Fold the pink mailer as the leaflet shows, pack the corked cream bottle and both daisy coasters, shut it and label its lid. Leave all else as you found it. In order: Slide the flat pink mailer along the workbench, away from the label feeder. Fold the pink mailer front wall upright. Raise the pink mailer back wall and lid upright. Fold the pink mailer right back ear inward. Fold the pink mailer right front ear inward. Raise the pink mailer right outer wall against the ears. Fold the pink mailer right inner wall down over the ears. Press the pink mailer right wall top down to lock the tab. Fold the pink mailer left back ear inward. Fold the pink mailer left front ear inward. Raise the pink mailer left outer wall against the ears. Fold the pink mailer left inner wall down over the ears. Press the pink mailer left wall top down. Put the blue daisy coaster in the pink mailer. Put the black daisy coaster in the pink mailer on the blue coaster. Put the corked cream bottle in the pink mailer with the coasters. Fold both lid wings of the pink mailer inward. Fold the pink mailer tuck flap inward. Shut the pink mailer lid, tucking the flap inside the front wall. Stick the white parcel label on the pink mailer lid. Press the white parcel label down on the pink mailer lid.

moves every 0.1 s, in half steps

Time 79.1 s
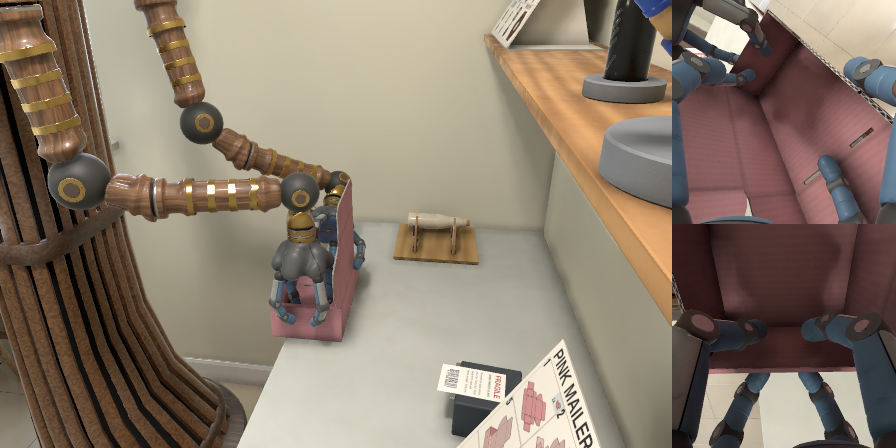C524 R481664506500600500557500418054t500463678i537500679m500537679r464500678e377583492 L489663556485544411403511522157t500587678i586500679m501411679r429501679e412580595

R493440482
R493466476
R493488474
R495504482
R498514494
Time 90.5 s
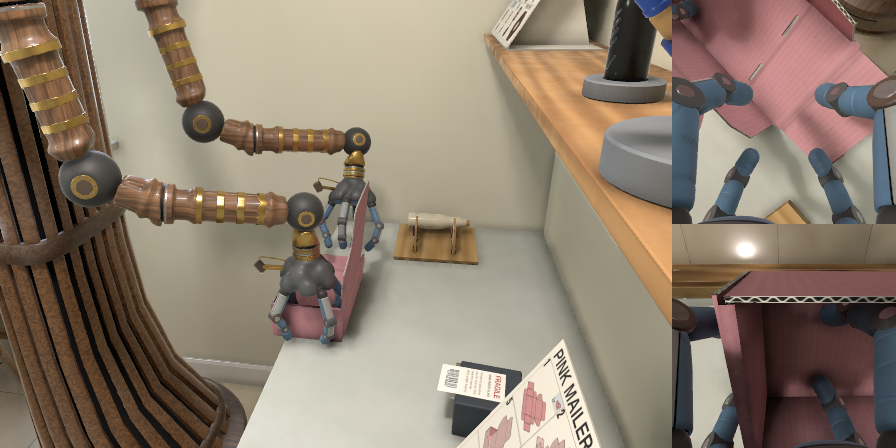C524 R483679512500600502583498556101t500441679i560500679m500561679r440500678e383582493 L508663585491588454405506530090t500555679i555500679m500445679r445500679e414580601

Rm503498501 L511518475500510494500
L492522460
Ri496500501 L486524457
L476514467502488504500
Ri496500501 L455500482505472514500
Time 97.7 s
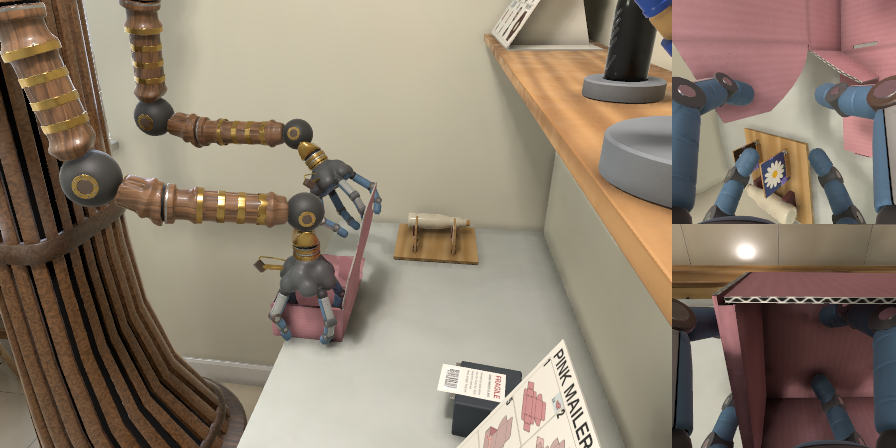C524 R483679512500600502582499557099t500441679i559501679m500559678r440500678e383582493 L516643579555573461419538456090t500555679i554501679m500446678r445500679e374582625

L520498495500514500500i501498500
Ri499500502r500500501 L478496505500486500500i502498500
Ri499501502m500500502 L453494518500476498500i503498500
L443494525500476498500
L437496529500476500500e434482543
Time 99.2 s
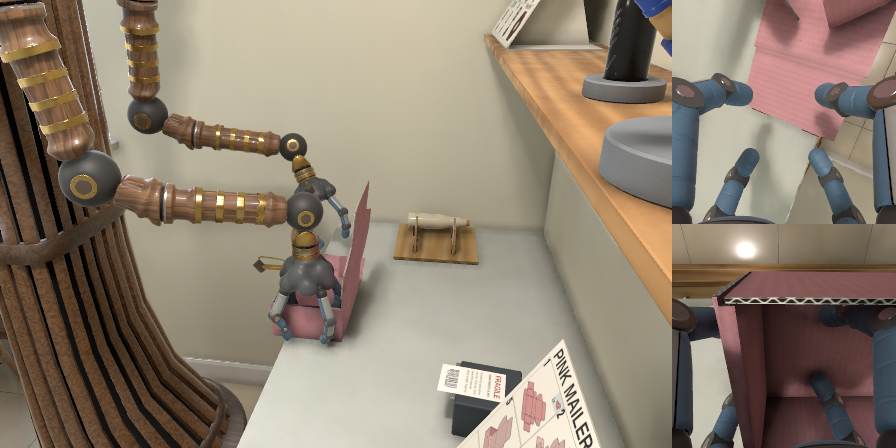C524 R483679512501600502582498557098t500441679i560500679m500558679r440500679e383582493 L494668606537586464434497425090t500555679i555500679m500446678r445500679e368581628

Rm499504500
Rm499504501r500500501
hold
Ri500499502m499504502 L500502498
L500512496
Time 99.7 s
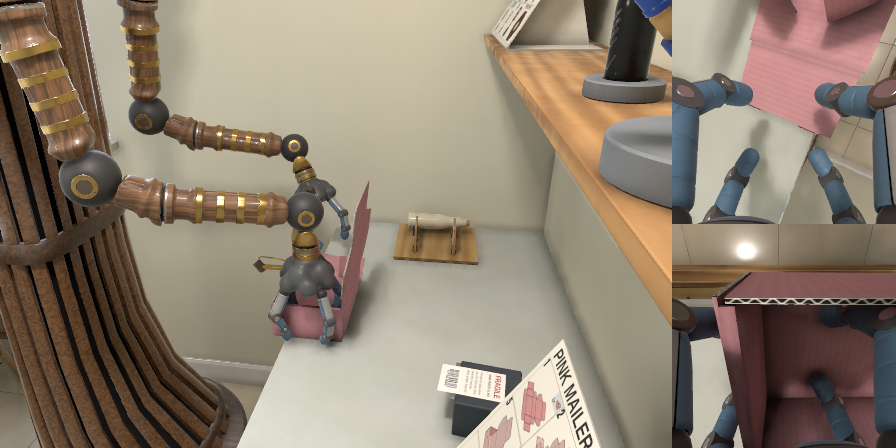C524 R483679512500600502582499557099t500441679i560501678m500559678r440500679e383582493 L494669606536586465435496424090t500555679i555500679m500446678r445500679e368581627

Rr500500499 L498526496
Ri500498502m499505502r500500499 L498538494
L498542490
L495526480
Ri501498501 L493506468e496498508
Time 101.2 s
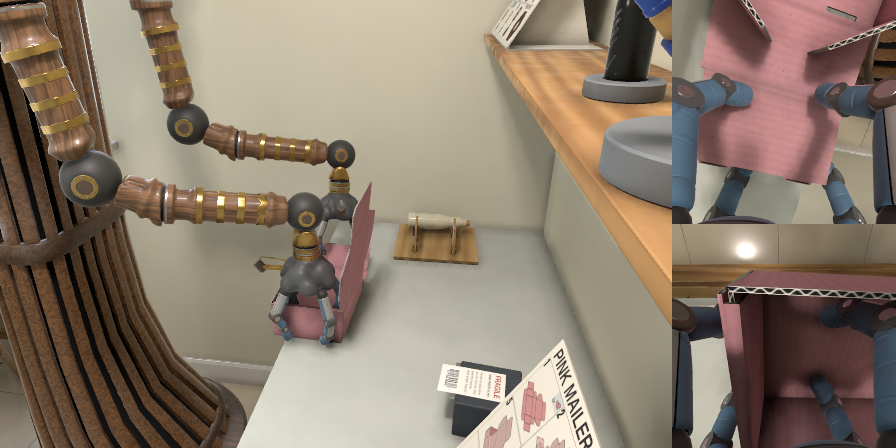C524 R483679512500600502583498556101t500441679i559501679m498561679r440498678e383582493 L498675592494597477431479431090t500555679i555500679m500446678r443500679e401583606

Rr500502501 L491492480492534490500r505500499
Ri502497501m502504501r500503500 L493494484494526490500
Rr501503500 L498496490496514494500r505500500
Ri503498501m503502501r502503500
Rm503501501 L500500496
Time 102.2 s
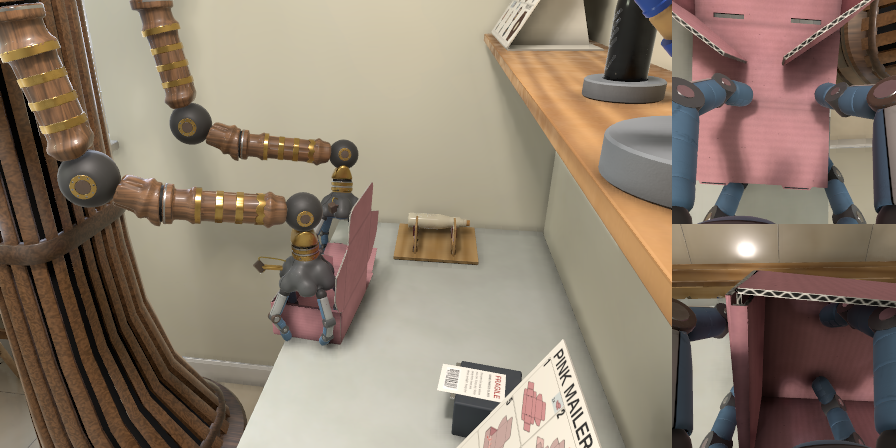C524 R483679512501600502583498555103t500441679i560500679m498563679r439497679e383582493 L501674589493595470416478451091t500555679i555500679m499444679r446501679e405582604

Rm505498501 L493502442492506502500m504503500
Rr503508499 L479496431498502500500r501499500
Rm504498500r503508499 L479484431506502498500m503503500r499500500
Rr504509499 L481464439512502497500
Rm504497500 L485446443512500497500m502504500
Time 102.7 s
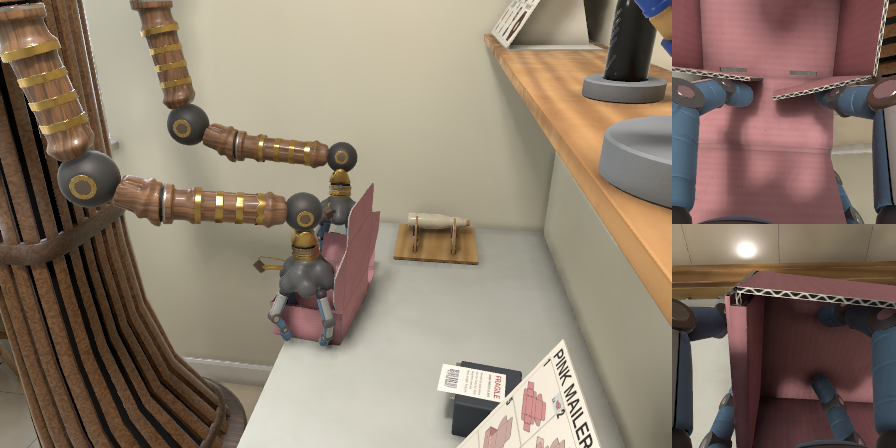C524 R483679512501600502583498555101t500441679i558499679m500561679r438497679e383582493 L497670574493596473414480452091t500554679i554500679m499444679r442496679e401583604

Rr506510499 L485444441r505505499
Ri504499502r506511499 L485448441496500500500r504504500
Ri504499502m502497500r507511499 L483458439488500505500t500503501
Ri504499502r507511499 L485466445482500507500t500501501m500503500r502501500
Rr507511499 L502456496480500505500t500496499i495500499m499507498r506500498
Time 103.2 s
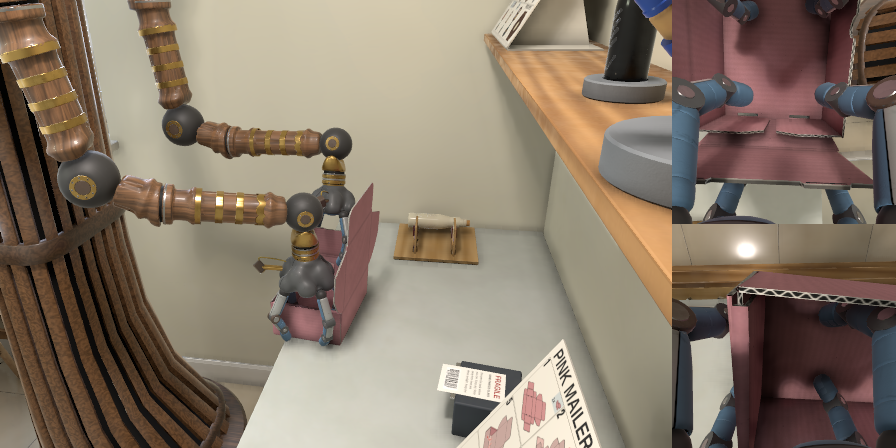C524 R483679511501600502583498555102t500441679i559500679m502562679r439498679e383582493 L493658558492595469415477453088t500555679i554500679m502448679r444501679e398583604

Rm500496500r507511499 L519444553480500505500t500490497i487500497m499513496r513499496
L524446581482500505500t500492498i489500498m499510497r511499497
Rm499495500r507512498 L526458589482500505500t500496499i495500499m499504499r505500499
Rr508512498 L524470589484500505500t500497500i497500500m500503500r503500500
Rm498494500 L522484585486500505500t500496500i496500500m500504500r504500500
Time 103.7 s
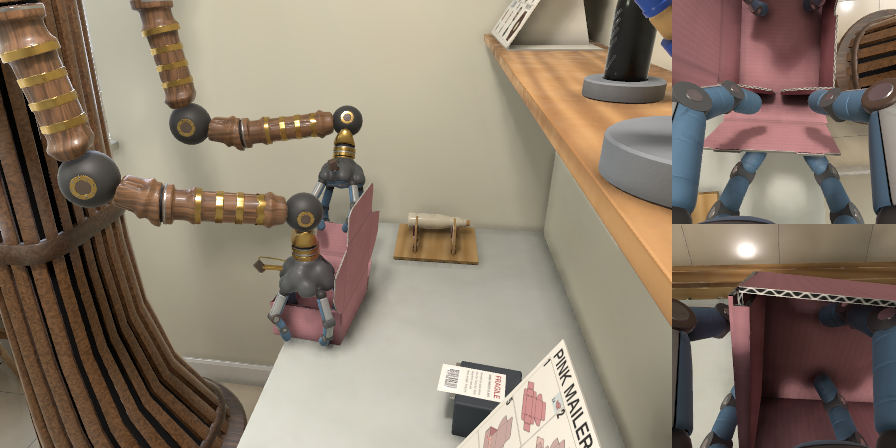C524 R483679511501600502583498555102t500441679i559500679m502562679r439499679e383582493 L499645577488588453416466458068t500546677i544500677m500458676r455500677e404583604

Ri505498501r508513498 L522496579488500505500t500495499i494500499m500506499r506500499
Rr509513498 L520506575492500504500t500503502i503500502m500496502r497500502e552488490
Rm497495500 L517514571492500502500t500503502i504500502m500495502r496500502e552488492
Ri504498502 L515520563494500502500t500496500i493500499m500506499r506500499
Rr508509499 L512518553496500502500t500500501i500500501m500499501r500500501
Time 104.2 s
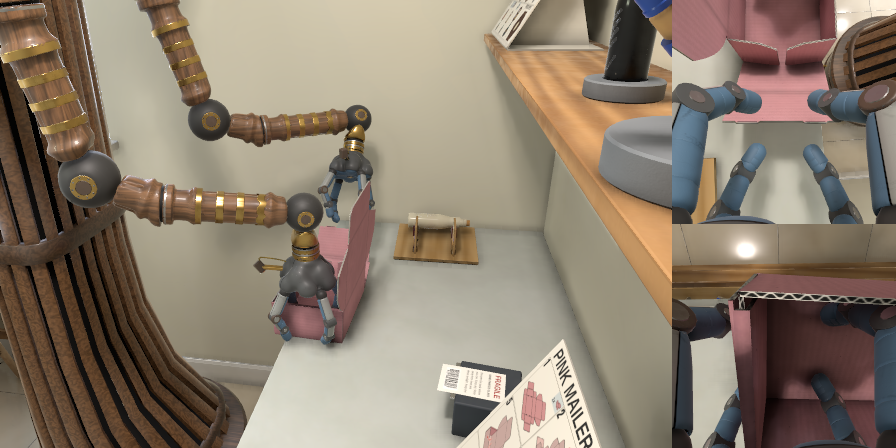C524 R483679512501600502583498556097t500441679i561500678m501557678r441504679e383583493 L505647597486582444417459462067t500545678i543500678m500458678r456500678e417580603

Rr507506499 L510514538498500500500t500497500i498500501m500500501r503500501
Ri502498502m498500501 L503508520500500500500t500494498i493500498m500507498r508500498
Rm499501501 Lt500483494i477500491m500523491r523500491
Ri501498502m499502501r505504499 Lt500499500i498500500m500502500r502500500
Rm499503501r505503499 Lt500496499i493500498m500506498r507500498
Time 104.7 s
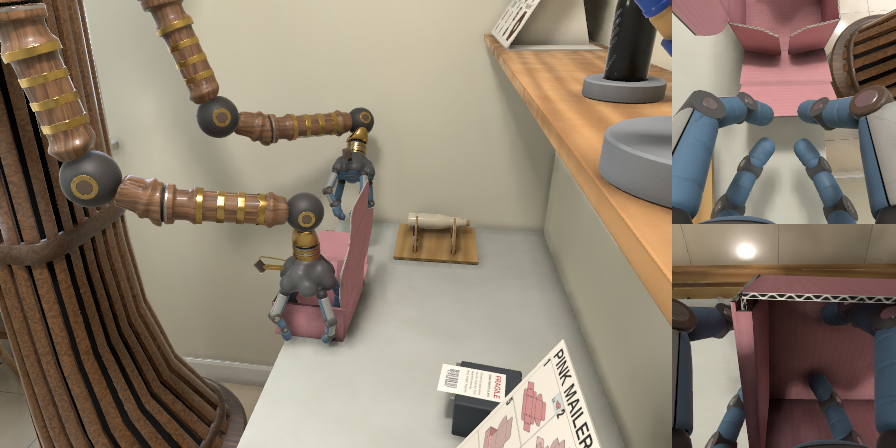C524 R483679512500600502583499556096t500441679i562500679m499556678r442506679e383582493 L506649603485581443417458463038t500532675i526500673m500474673r473500673e421578604

Ri500498502m500504501r504502499 Lt500507504i509500506m500490506r490500506
Rm500505501r504501499 Lt500500502i504500503m500496503r497500503
Ri500498502m500505502
Ri499497502m500506502r503500499 Lt500495498i492500497m500507497r508500497
Rm500507502r503499499 Lt500485494i478500490m500522490r522500490
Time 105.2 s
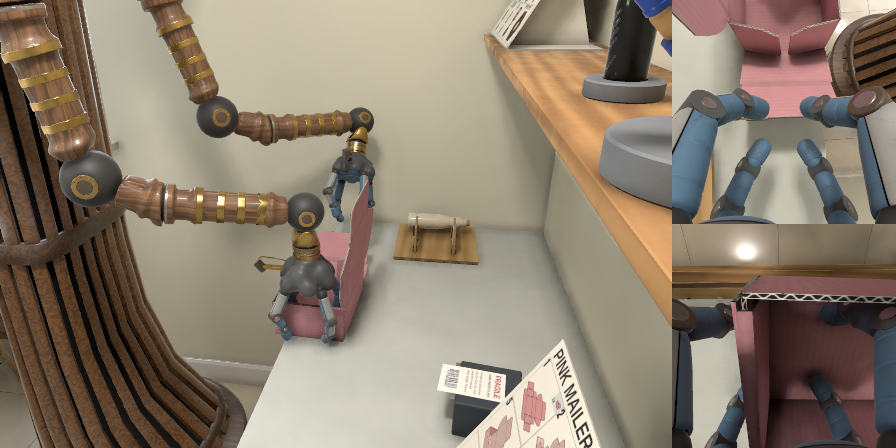C524 R483679512500600502583499556096t500441679i561500679m499556678r442506679e383582493 L506649603485581443417458463049t500535678i533500678m500467678r466500678e421578604

Rr503498499 Lt500499499i498500499m500502499r502500499
Ri499497501m501508501r503497499 Lt500495499i494500498m500506498r506500498
Rm501509501r502497499 Lt500508504i515500506m500486506r486500506
Ri498497501m502510501r501496500 Lt500505503
Rr500496500 Lm500490504
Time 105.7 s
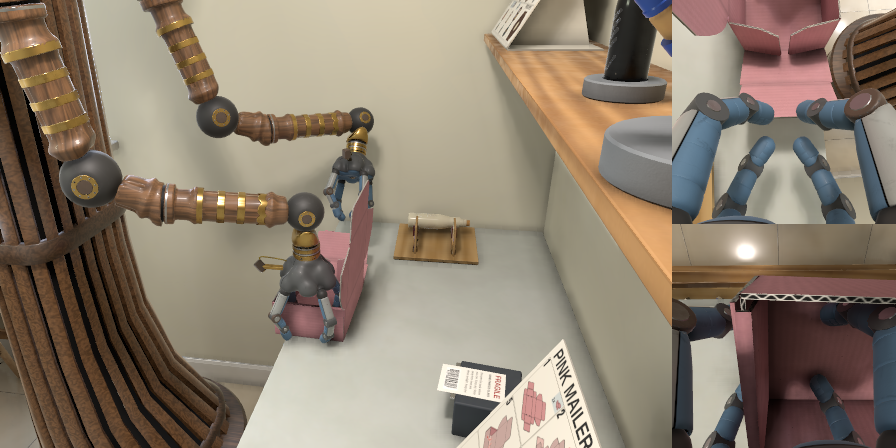C524 R483679512500600503583499556099t500441679i561500679m499559678r443502678e383582493 L506649603485581443417458463043t500533678i530500677m500470677r469500677e421578604

Rm502508502r498498501 L500502500
Rr497499501 L499516512500498500500
Rm502506502 L497534526498498500500
Rr498500500 L497552532496496500500
L497564530494496502500
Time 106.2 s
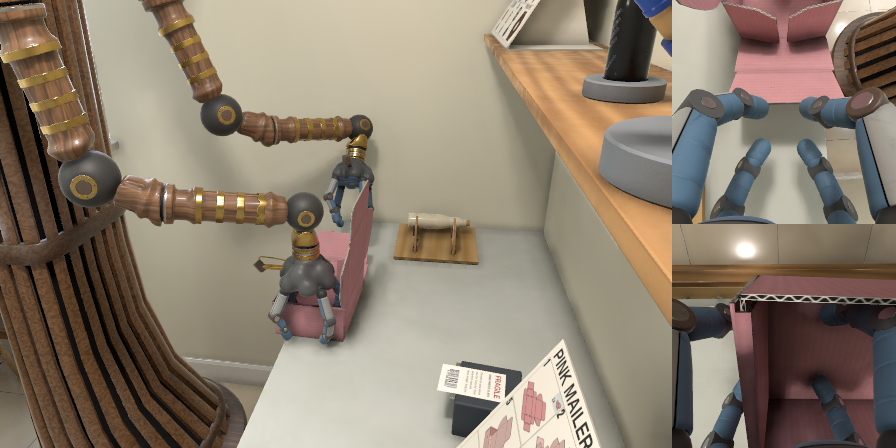C524 R483679512500600503583498556102t500441679i561500679m499562679r441499679e383582493 L506655607486580442418458463049t500535679i535500678m500466678r465500678e424577606

Ri498498501m502504501 L497568516490498502500
Ri497498501 L498566500488500503500
Rm502502501 L495556486482500505500
L493538474478500505500
Rm502500500 L490518458480500503500
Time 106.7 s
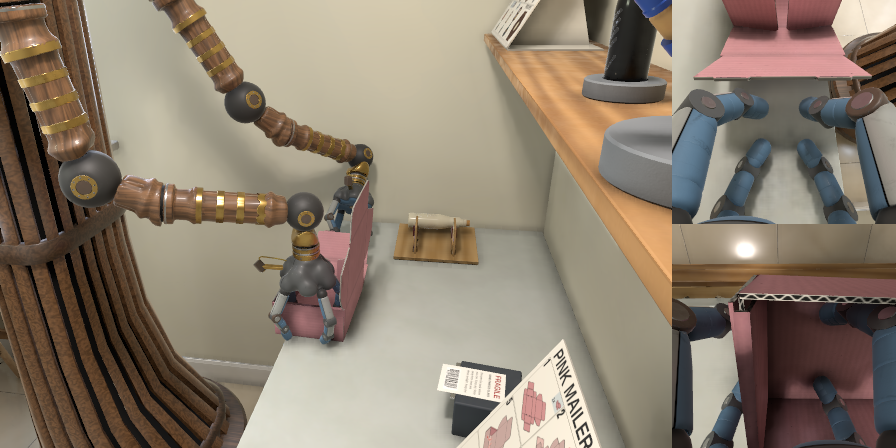C524 R483679512501600503583498556103t500441679i561499679m500563679r440500679e383582493 L505673607483567428420448470050t500535679i535500678m500466678r465500678e440570615

Ri497499500 L485502443484500503500
Rm502499500 L481498433492500502500
L481496427496500502500
Ri497500501m503498501 L481494425
Ri496500501m503497501 L481490429496498500500
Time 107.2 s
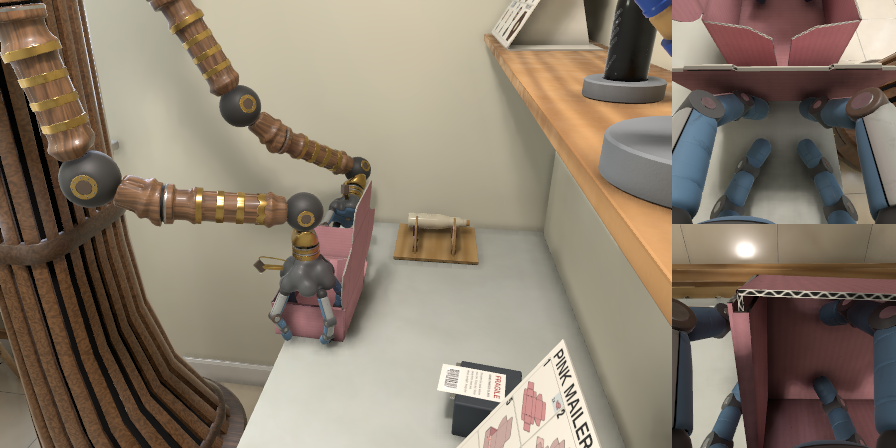C524 R483679512501600502583498556104t500441679i561499679m500563679r440500679e383583493 L502673590481561423421444475049t500535679i534499678m500466678r465500678e434573608

Rm502496501 L483476435i501501501
Rm502495501 L485464443
L486454449500500498500
Rm502494500 L486450451506500498500
Ri495501501 L486458447520500495500
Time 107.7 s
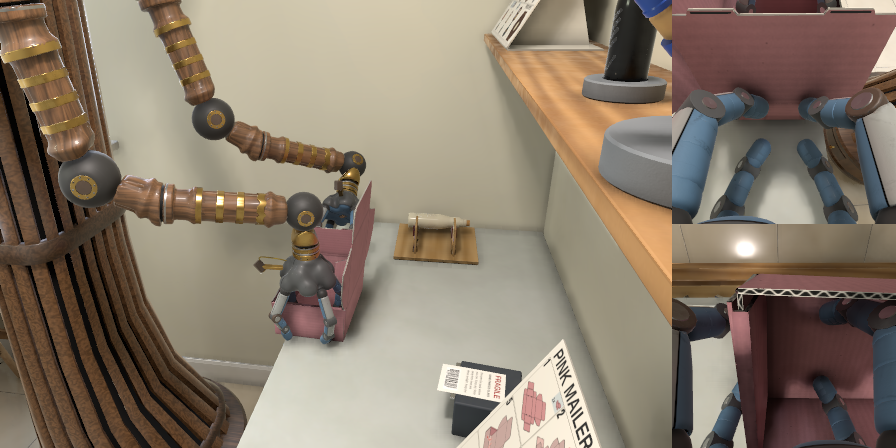C524 R483679512501600502582498556103t500441679i561499679m500563679r440500679e382583493 L497663573482563424421445473049t500534678i535500679m500466678r465500678e416580601

Rm502494500 L485470441530500493500
Ri495502500m503493499 L485482445530500493500
L488494457524500493500t500502501
Rm503494500 L493502472514500497500
Ri497503501 L498504490504500500500t500502501i505501502
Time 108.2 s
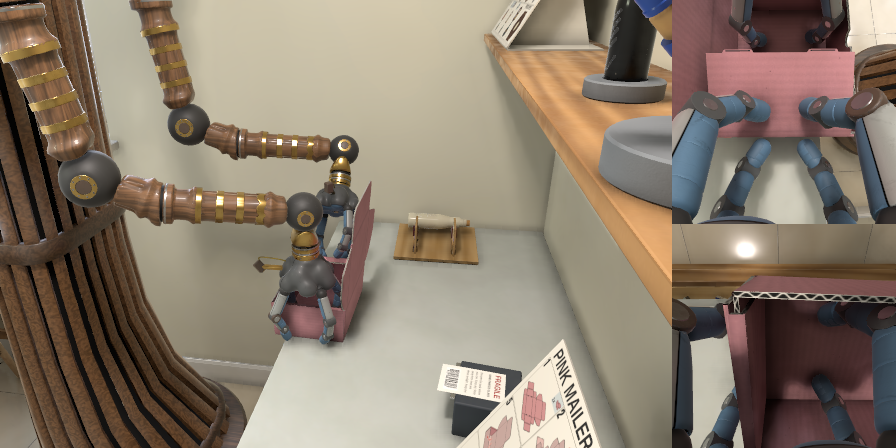C524 R483679512501600502582498557099t500441679i559499678m501559678r440500679e383582493 L494659562486580441418458461050t500535679i532499677m500465678r465500678e402583603

hold
L500504498t500499500i506501503
Ri497504501 L500504496502500500500
Rm501497500 L500502494510500498500i506500503r500500501
L500500492518500495500
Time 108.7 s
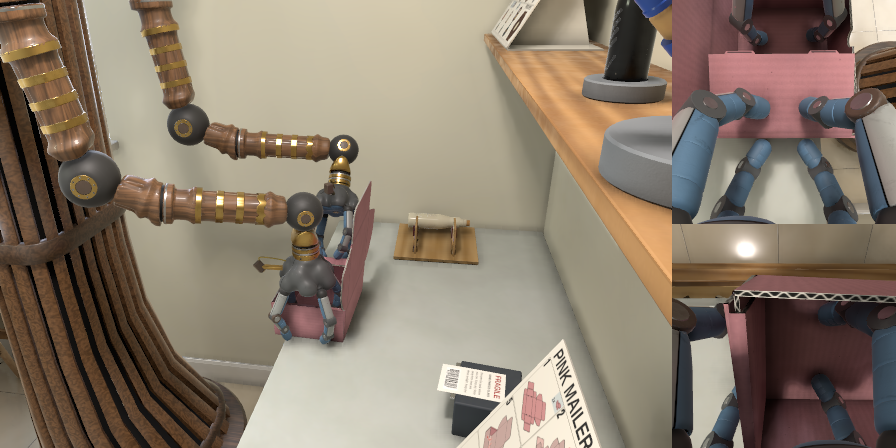C524 R483679512501600502582498557099t500441679i559499678m501559679r440500679e383582493 L495659562487581443418458460050t500534679i534501679m499465679r465500678e401583604

Ri497505501 L500502490528500495500m502500501
L497508488534500492500
Ri498505501m500497500 L497522488538500492500
L498538490538500492500
L500548490538500492500i504498501
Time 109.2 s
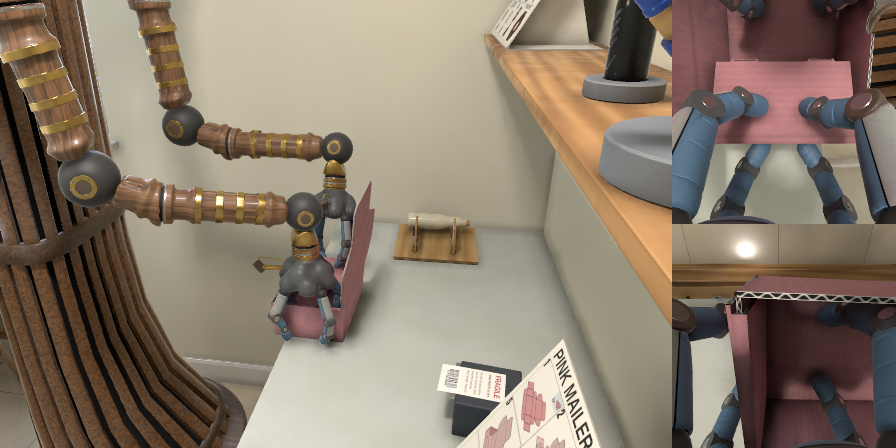C524 R482679512501600502582498557100t500441679i559499679m501560679r440500679e383582493 L495662560493594468416477451050t500534679i536501680m500464680r465500679e398583603

L498550492538500492500i502498500m501501499r501501499
L498554494536500490500i500498499
L498556494534500490500i495500499m501502499
Ri498505502m500497501 L500538498522500495500t500494498i489500496m500509497r508501497
L502516504t500488495i480501492m500518493r518501493
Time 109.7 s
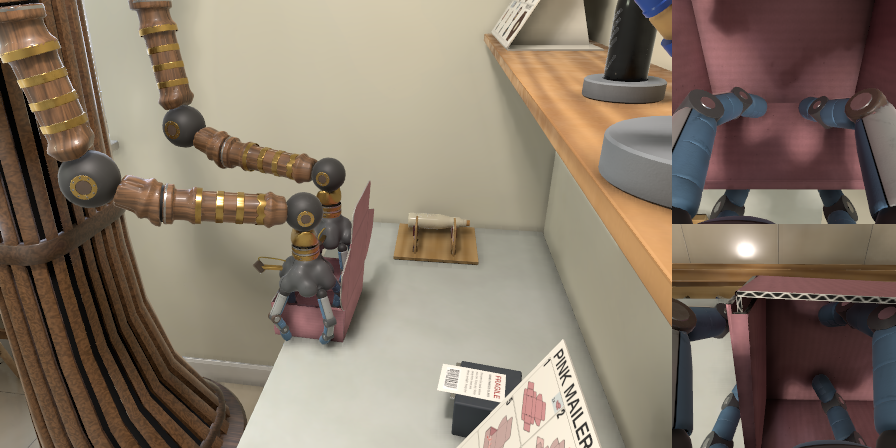C524 R483679512501600502582498557100t500441679i559500679m501560679r440500679e383582493 L494675559500600498415499447050t500534679i537499680m500465679r465499679e400583598

Rm499497501 Lt500480490i472500485m500528486r528500486
Ri499505501 L500502504t500479488i470499483m501531482r531500482
L502500504i475496486m502528484r529502484
L502498502t500487493i482495490m504524486r524504486
L502496498t500494497i490495495r518505490
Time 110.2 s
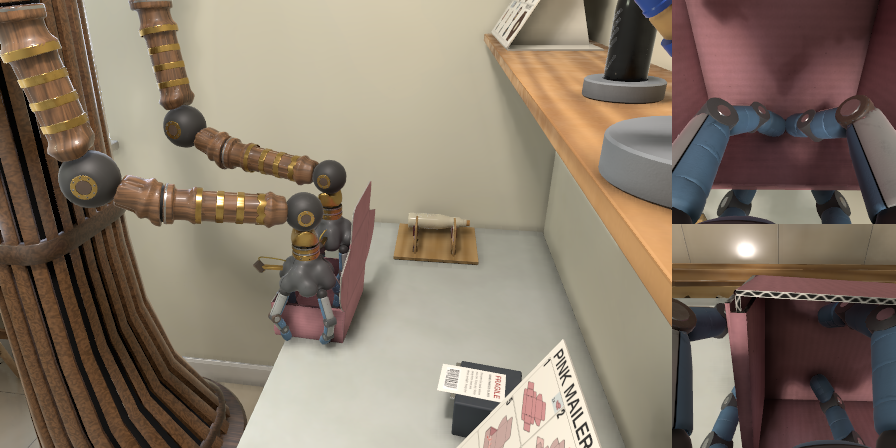C524 R483679512500600502582498557099t500441679i558500679m499559679r440499679e383583493 L495677561500600500415500447012t500515669i513502669m498483671r483497671e401583598

Rr500501500 L502494498t500495499i491496496m504517491r516505491
Ri501504501 L502494498i491495496
R492512498i501503501m501499500r501502500 L502496500i491494496r516505490
R494490498i502503501 Lt499494497r517505489
R498460500i502502501 Li491493495r517505489
